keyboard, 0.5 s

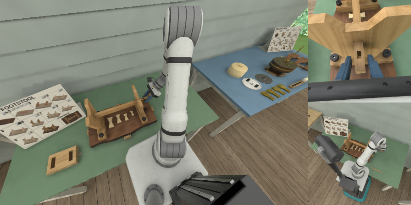R -66 592 460, -65 70 -28, -40 0 92, 34. Base. Camera 777, 0 81 59, 100 0 0

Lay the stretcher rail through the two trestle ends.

> x34
